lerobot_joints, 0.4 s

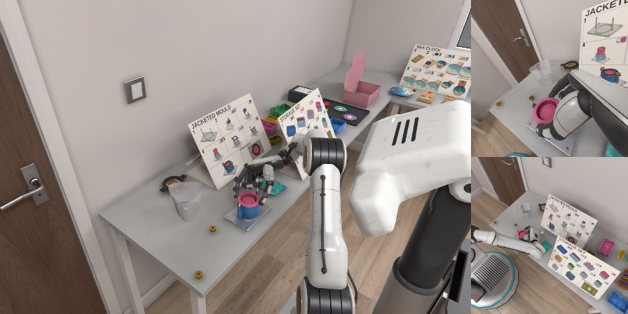R joints 57 42 80 12 116 -105, 481 -294 80, -19 76 -62, 97 24 0, 53, tips 21 16 177, 22 115 178, 9 64 89, -15 61 80, -31 59 72. Torso joints 368. Base. Camera -31 475 879, 50 -66 -56, -80 -61 1
{"j1.pos": 57.3, "j2.pos": 42.2, "j3.pos": 80.2, "j4.pos": 12.3, "j5.pos": 115.7, "j6.pos": -105.1, "grip.pos": 39, "thumb_x.pos": 20.9, "thumb_y.pos": 15.5, "thumb_z.pos": 176.9, "index_x.pos": 21.6, "index_y.pos": 114.8, "index_z.pos": 177.9, "middle_x.pos": 9.0, "middle_y.pos": 63.8, "middle_z.pos": 88.7, "ring_x.pos": -14.7, "ring_y.pos": 60.7, "ring_z.pos": 79.6, "little_x.pos": -31.4, "little_y.pos": 59.5, "little_z.pos": 71.9, "t1.pos": 367.7, "forward.pos": 0.0, "left.pos": 0.0, "turn_left.pos": 0.0}

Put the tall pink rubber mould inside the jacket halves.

{"j1.pos": 57.4, "j2.pos": 42.4, "j3.pos": 79.7, "j4.pos": 12.0, "j5.pos": 116.1, "j6.pos": -105.1, "grip.pos": 42, "thumb_x.pos": 20.7, "thumb_y.pos": 13.0, "thumb_z.pos": 176.9, "index_x.pos": 21.4, "index_y.pos": 117.5, "index_z.pos": 178.0, "middle_x.pos": 9.0, "middle_y.pos": 63.9, "middle_z.pos": 88.6, "ring_x.pos": -14.3, "ring_y.pos": 60.4, "ring_z.pos": 79.3, "little_x.pos": -30.8, "little_y.pos": 59.5, "little_z.pos": 71.8, "t1.pos": 367.7, "forward.pos": 0.0, "left.pos": 0.0, "turn_left.pos": 0.0}
